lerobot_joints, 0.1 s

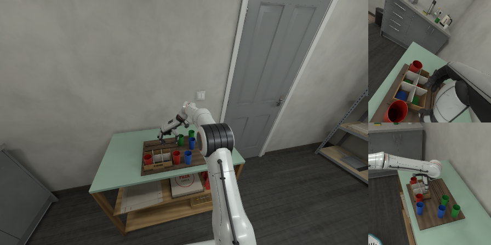R joints -2 40 67 15 84 -119, 716 163 172, 0 1 -100, 11 99 1, 60, tips 21 26 177, 34 107 178, 9 107 178, -14 57 94, -30 55 85. Torso joints 502. Camera 31 145 770, 84 -11 -54, -13 -99 0
{"j1.pos": -2.2, "j2.pos": 40.0, "j3.pos": 67.3, "j4.pos": 15.0, "j5.pos": 84.3, "j6.pos": -118.6, "grip.pos": 44, "thumb_x.pos": 21.3, "thumb_y.pos": 25.6, "thumb_z.pos": 176.7, "index_x.pos": 33.9, "index_y.pos": 106.8, "index_z.pos": 177.9, "middle_x.pos": 8.7, "middle_y.pos": 106.8, "middle_z.pos": 177.7, "ring_x.pos": -14.2, "ring_y.pos": 56.6, "ring_z.pos": 94.3, "little_x.pos": -30.1, "little_y.pos": 55.1, "little_z.pos": 84.8, "t1.pos": 501.8}

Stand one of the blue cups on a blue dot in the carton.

{"j1.pos": 1.8, "j2.pos": 42.7, "j3.pos": 62.7, "j4.pos": 13.1, "j5.pos": 86.7, "j6.pos": -118.5, "grip.pos": 44, "thumb_x.pos": 21.4, "thumb_y.pos": 25.5, "thumb_z.pos": 176.7, "index_x.pos": 33.9, "index_y.pos": 106.4, "index_z.pos": 177.8, "middle_x.pos": 8.7, "middle_y.pos": 106.5, "middle_z.pos": 177.7, "ring_x.pos": -14.4, "ring_y.pos": 56.9, "ring_z.pos": 93.5, "little_x.pos": -29.6, "little_y.pos": 55.0, "little_z.pos": 85.0, "t1.pos": 501.8}
